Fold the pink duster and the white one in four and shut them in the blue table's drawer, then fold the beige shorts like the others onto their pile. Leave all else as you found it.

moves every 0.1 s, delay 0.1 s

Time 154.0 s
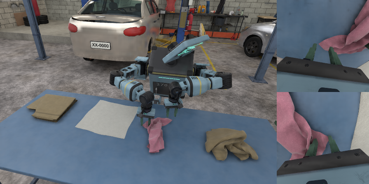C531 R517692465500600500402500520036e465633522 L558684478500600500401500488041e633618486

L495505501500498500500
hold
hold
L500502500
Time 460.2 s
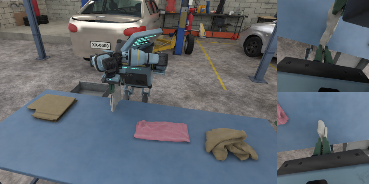C531 R460649501501600508401500515004e423616560 L467649527498600491401499515008e544604539

R511498518 L511497518
R510499516 L510498517
R508499513 L508499514
R506499510 L505500510
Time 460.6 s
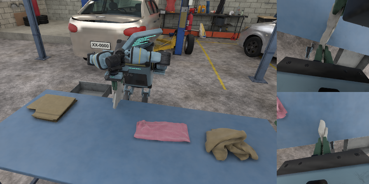C531 R465648509501600508401500515004e416613562 L471648535498600491401499515008e549602540

R504500506 L504500506
R502500503
hold
hold
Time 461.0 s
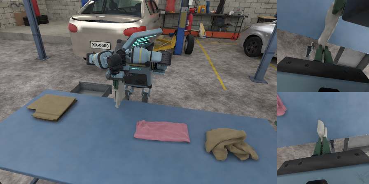C531 R465648511501600509401500515004e415613563 L472648537498600491401499515008e550601540

hold
hold
hold
hold
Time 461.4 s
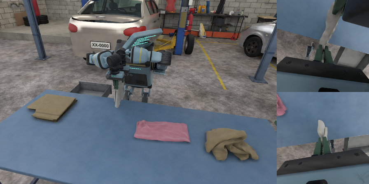C531 R465648511501600509401500515004e415613563 L472648537498600491401499515008e550601540

hold
hold
hold
hold
